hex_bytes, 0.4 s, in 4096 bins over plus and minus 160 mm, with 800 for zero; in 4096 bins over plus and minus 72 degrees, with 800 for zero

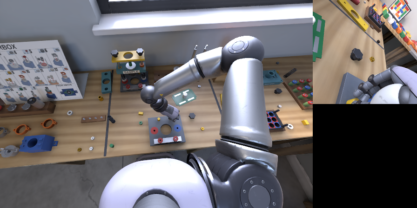R 72 570 223, 1 100 0, 95 -1 -32, 3, tips 12 31 105, 20 47 105, 5 46 103, -8 33 55. Base. Head -6 63. Camera 615, 0 89 46, 100 0 0

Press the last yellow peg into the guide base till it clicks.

7E480E7AE800800800FFF83093C7657DF7557B17EF73A77F8008007DE800800800800800
